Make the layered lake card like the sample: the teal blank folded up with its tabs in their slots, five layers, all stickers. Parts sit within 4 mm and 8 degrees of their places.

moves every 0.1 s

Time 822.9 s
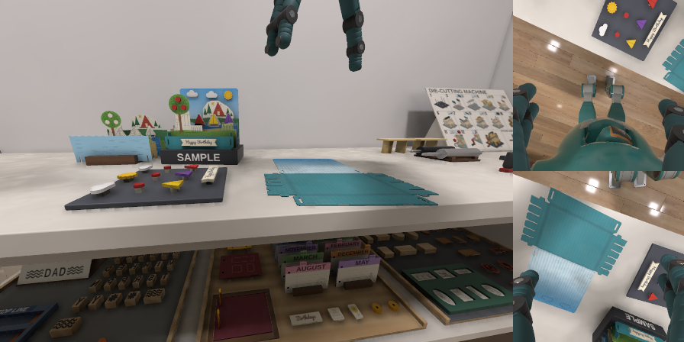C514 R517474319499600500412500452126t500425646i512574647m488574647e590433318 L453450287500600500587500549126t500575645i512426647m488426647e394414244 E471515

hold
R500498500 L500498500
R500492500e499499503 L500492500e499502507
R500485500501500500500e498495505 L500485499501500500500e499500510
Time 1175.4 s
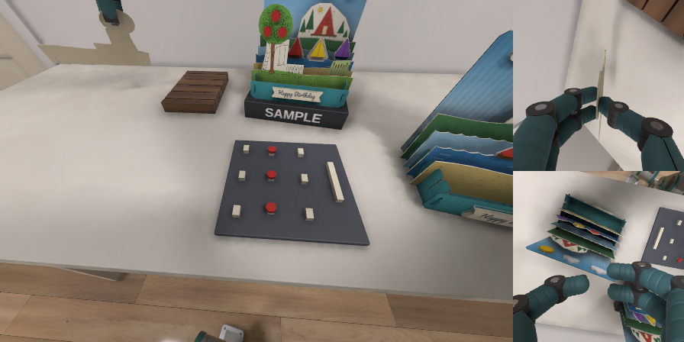C550 R571487296500600501402500481016t500482629i512516631m488516631e615437235 L427515362455574550529565430000t500507645i512493646m488493646e386458301 E518550

L493504507516481490500
L496502504510489494500
L499500501503496498500
hold
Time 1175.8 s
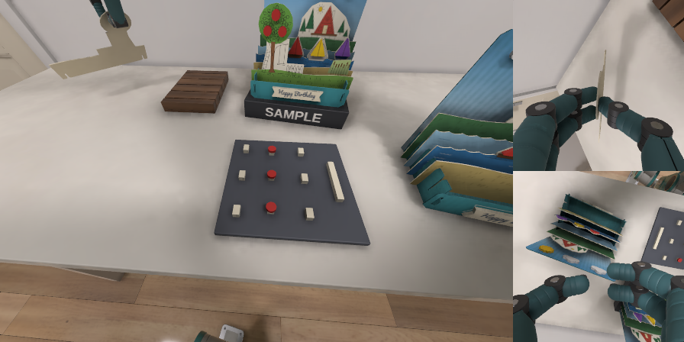C550 R571487296500600501402500481016t500482629i512516631m488516631e615437235 L425516364453570553547571448000t500507645i512493646m488493646e386460301 E518550

L500500500
B499500500
B494498496
L500500499 B484494490
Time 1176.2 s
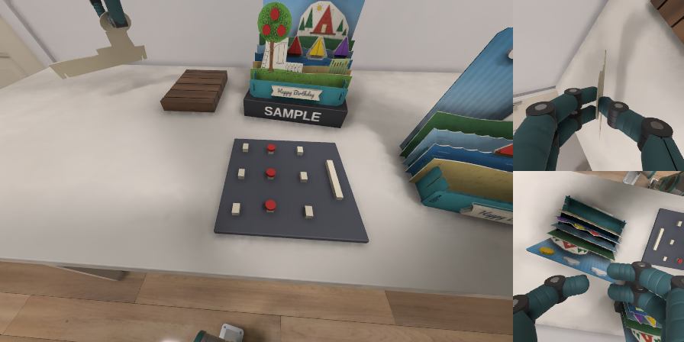C550 R571487296500600500402500481016t500482629i512516631m488516631e615437236 L425516364452571552547571447000t500507645i512493646m488493646e385459301 E518550

B472489483
Lt500488494m500511495 B461486477
B451483471
B445482467
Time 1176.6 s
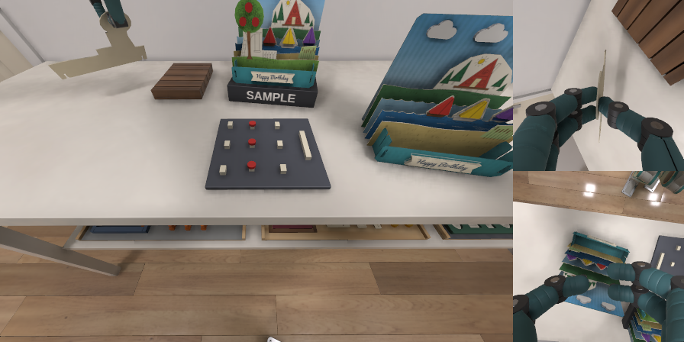C550 R571487296500600500402500481016t500482629i512516631m488516631e615437240 L425516364452571552547571448000t500507645i512493646m488493646e384459303 E518550

B441481465
B440480464
B441480465
B444481467
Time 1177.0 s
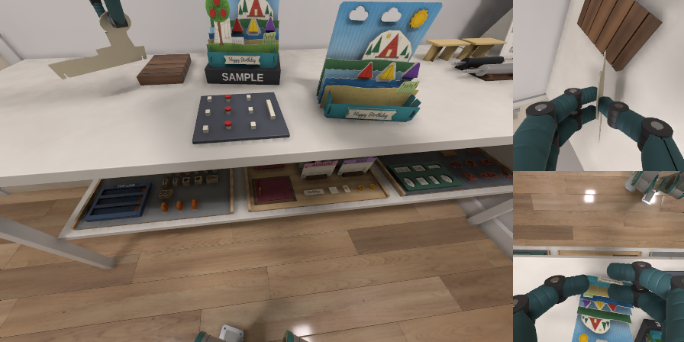C550 R571487296500600501402500481016t500482629i512516631m488516631e615437240 L425516364452570553547571448000t500507645i512493646m488493646e384460303 E518550

B450483470
B459486474
B468489480
B479492487
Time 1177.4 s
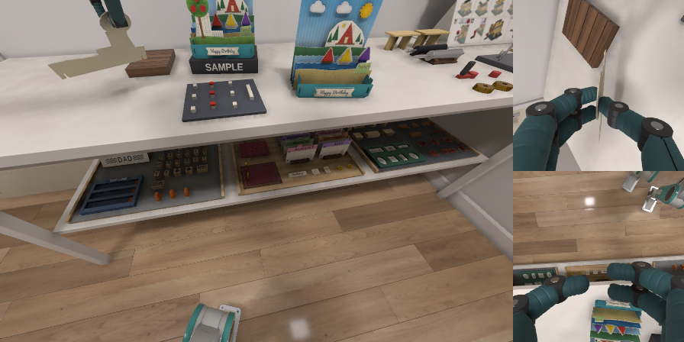C550 R571487296500600501402500481016t500482629i512516631m488516631e615437238 L425515364452570553547571448000t500507645i512493646m488493646e385460302 E518550

B491496494
hold
hold
hold
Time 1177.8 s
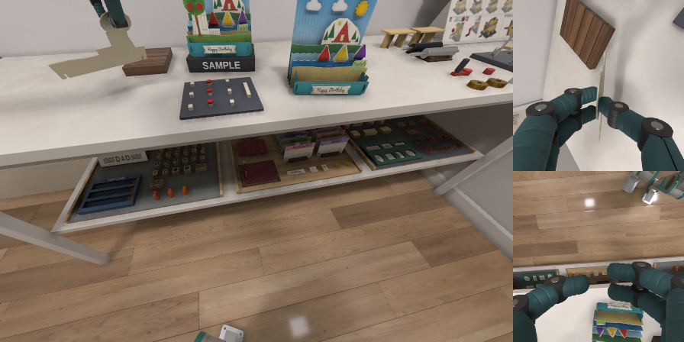C550 R571487296500600500402500481016t500482629i512516631m488516631e615437235 L425516364452571552547571447000t500507645i512493646m488493646e386459301 E518550

hold
hold
hold
hold
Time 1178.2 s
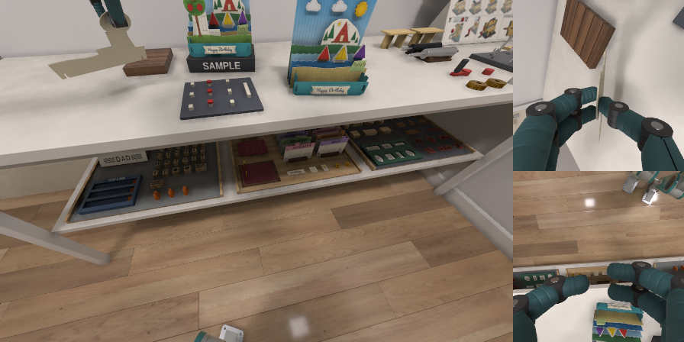C550 R571487296500600501402500481016t500482629i512516631m488516631e615437235 L425516364452571553547571448000t500507645i512493646m488493646e386459301 E518550

hold
hold
L502512500
L504523500500501500500
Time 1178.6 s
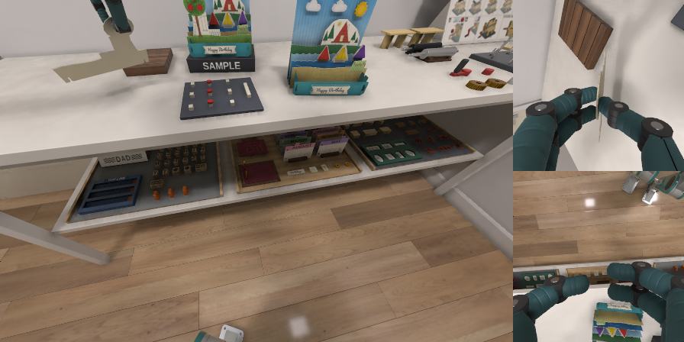C550 R571487296500600501402500481016t500482629i512516631m488516631e615437235 L426519364453571553547571447000t500507645i512493646m488493646e386461301 E518550

L503518500
hold
L500500500
hold
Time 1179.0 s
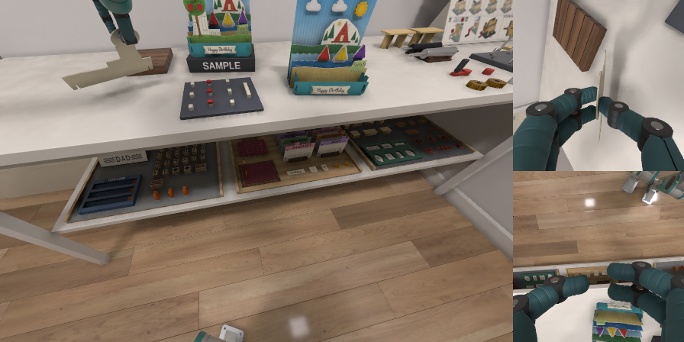C550 R571487296500600501402500481016t500482629i512516631m488516631e615437235 L426522364453570553547571447000t500507645i512493646m488493646e387463302 E518550

L500502500
L500507500
L500514500500500499500
L500517500
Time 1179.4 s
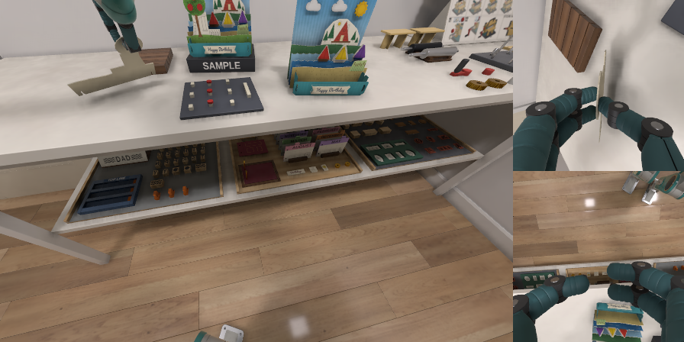C550 R571487296500600501402500481016t500482629i512516631m488516631e615437235 L426526364453571553547570447000t500507645i512493646m488493646e387465302 E518550

L501517499
L504519495
L507521492
L508520491
